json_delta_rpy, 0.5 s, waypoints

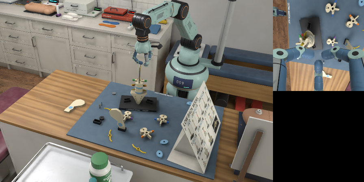R 541 -175 356, -9 8 -99, 92 -38 -11, 17, tips 0 -18 132, 13 8 132, -13 8 132. Base. Camera 1759 187 1054, -78 -26 -57, -33 94 3

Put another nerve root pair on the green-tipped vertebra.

{"arm": {"position": {"x": 42.4, "y": -0.1, "z": -124.1}, "rotation": {"roll": -5.6, "pitch": -2.0, "yaw": -35.2}, "thumb": {"thumb_x": 0.0, "thumb_y": 1.7, "thumb_z": 0.2}, "index": {"index_x": 0.4, "index_y": 0.7, "index_z": 0.6}, "middle": {"middle_x": -0.4, "middle_y": 0.7, "middle_z": 0.6}}, "base": {"forward": 0.0, "left": 0.1, "turn_left": 0.0}}
